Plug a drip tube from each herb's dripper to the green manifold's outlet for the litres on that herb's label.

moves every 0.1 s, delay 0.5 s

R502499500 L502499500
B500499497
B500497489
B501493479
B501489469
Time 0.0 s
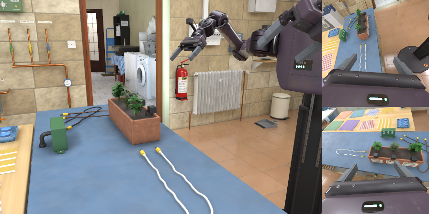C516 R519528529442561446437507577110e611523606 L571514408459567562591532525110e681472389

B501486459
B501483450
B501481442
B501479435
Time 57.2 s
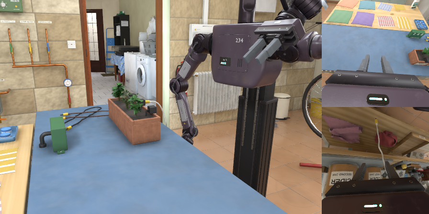C516 R508691560452567444576500435056e525575621 L557521412430565469459500591034e668512439

R500520501e499520501 L500519501e500519500
R500521501e500521500 L500521501e500520500
R500520501e499520500 L501520501e500520500
R500520501e499520500 L501519501e500520500
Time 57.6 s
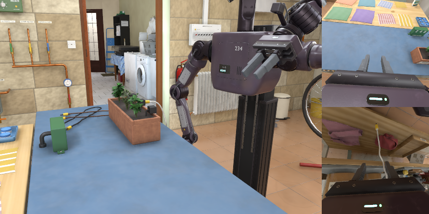C516 R508702560452567444576500435056e526586620 L557531413430565469459500591034e669522439

R500521501e500521500 L501520501e500520500
R501520500e500520501 L500520502e499520499
R500520500e499520500 L500520501e499520499
R500519501e499520500 L500519501e499520499
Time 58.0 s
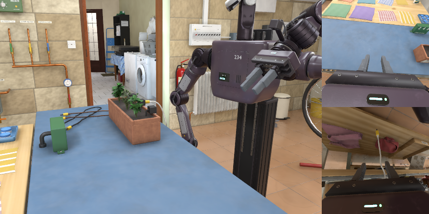C516 R508711560452567444576500435056e526595620 L557541412430565469459500591034e669531440

R500520500e500520500 L501519501e500520500
R500521500e501521500 L501520501e500520500
R500520500e499520500 L501520501e499520500
R500519501e498520501 L500519501e499520499
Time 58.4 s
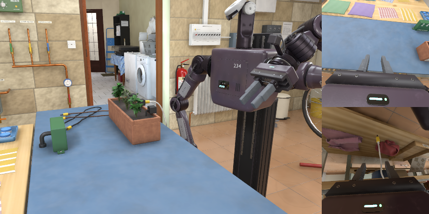C516 R508719560452567444576500435056e526602620 L557549413430565469459500591034e669538440

R500520501e500521500 L500520501e499521500
R501520500e500521500 L501520501e500520500
R501520500e500520500 L501519501e500520500
R500520500e500520500 L500519502e499520499
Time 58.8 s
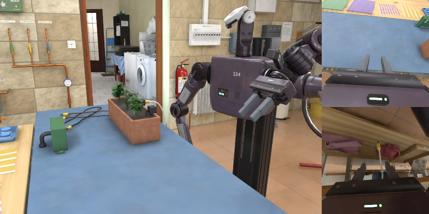C516 R508729560452567444576500435056e526613620 L557559412430565469459500591034e669549440

R500521500e500521500 L500520501e499520500
R500521500e500521500 L500520501e500521500
R500519501e499520501 L501519501e499520500
R500515501e496517503 L501515501e498518499
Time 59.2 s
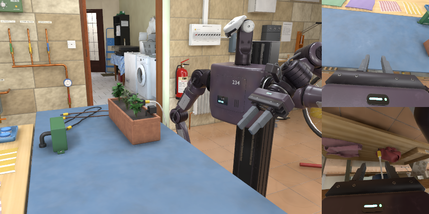C516 R508738560451567444576500435056e525622620 L557569412430565469459500591034e669558440

R500511500e496513503 L500511501e498514499
R500507500e498508501 L500506501e499508499
R500503500
hold
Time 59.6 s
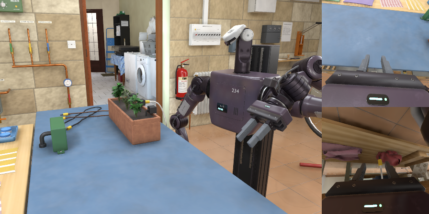C516 R508747560452567444576500435056e525632620 L557577413430565469459500591034e669568439

hold
hold
hold
R499499495500500500494
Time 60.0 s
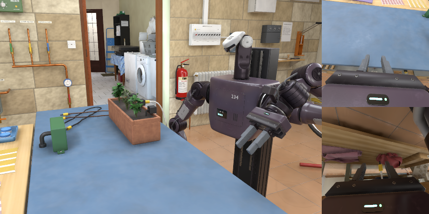C516 R508751560452567444576500435056e524635621 L557581412430565469459500591034e668572439

R498499488500500501488
R496498482500500502500
R495498480501500502483
R494498483
R493500487500500501495
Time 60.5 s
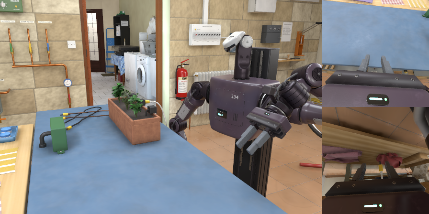C516 R508751560452567444576500435056e524635621 L557581412430565469459500591034e668572439

R494501491
R495501494
hold
hold
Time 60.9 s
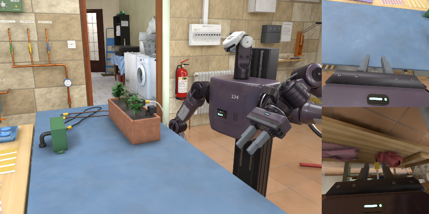C516 R505750551450566444576503435037e524637618 L557581412430565469459500591034e668572439

R500499500500500500467
hold
hold
hold
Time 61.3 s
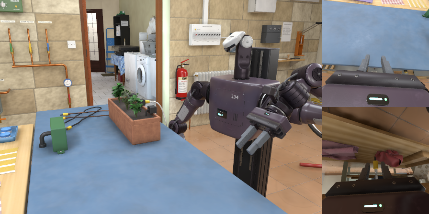C516 R503750548450566444576503435033e523637616 L557581412430565469459500591034e668572439

hold
hold
hold
R501497502
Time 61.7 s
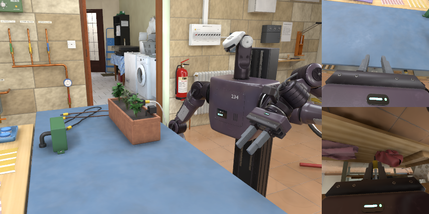C516 R503750548450566444576503435013e523637616 L557581412430565469459500591034e668572439

R503492503
R506485506
R509479509
R512475512
R513475513e491485516
R510480511
R506486507
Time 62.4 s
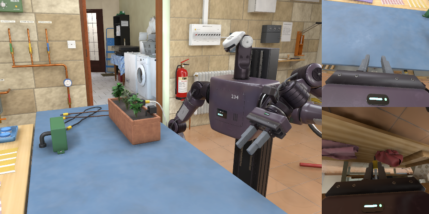C516 R504748549450566444576503435013e522635619 L557581412430565469459500591034e668572439

R504493504
hold
hold
hold
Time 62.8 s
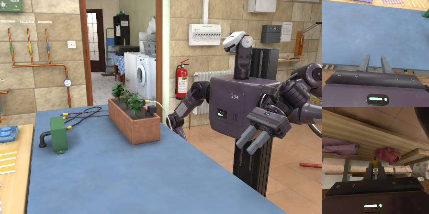C516 R509739554450566445576503435013e519630625 L557581413430565469459500591034e668572439

hold
hold
hold
R500498500 L500497501
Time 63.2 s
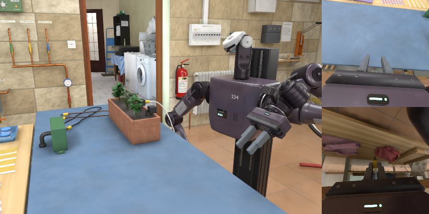C516 R510735556450566444576503435013e518628627 L557581413430565469459500591034e668572439

R500494500e500495499 L500494501e500494500
R500489500e500489499 L501489501e500489500
R500485500e500485499 L501484501e500485500
R500481500e500482500 L501481501e500481500
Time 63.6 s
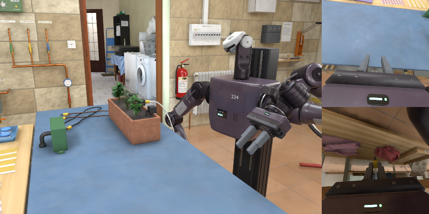C516 R510735556450566444576503435013e518628627 L557581413430565469459500591034e668572439

R500477501e499478501 L500477501e499478500
R501474501e498476502 L500473501e498476499
R501476500e499478501 L501476501e499477499
R500478500e500479500 L501478501e500478500
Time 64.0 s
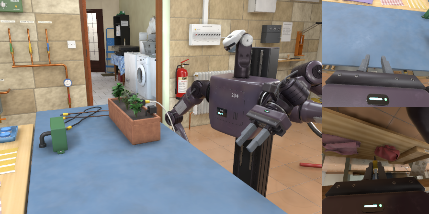C516 R510732555450566444576503435013e518625627 L557578412430565469459500591034e668569439

R500479500e500480500 L501479501e500479500
R500479501e500480500 L500478501e499479500
R500481501e500481500 L500480501e500480500
R500482500e501481499 L500482501e500481500
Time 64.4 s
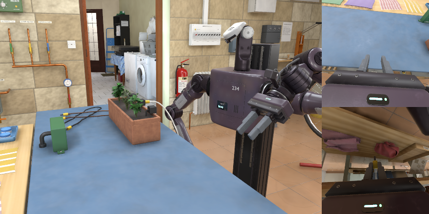C516 R511721555450566444576503435013e518614628 L557567413430565469459500591034e668557439

R500480500e500480500 L501479501e500480500
R500480501e500480500 L501480501e500480500
R500479501e500480500 L501478501e500479500
R500480500e500480499 L500479501e500479500
